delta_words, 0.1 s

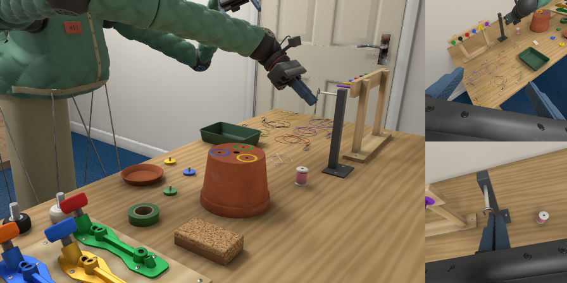R 261 235 990, 62 63 -47, -60 0 -80, 2. L 115 40 1508, 38 54 -75, -90 38 -19, 110. Camera 413, 1 34 94, 100 -2 0

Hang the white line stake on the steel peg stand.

R right 4 near 3 close 2 L right 0
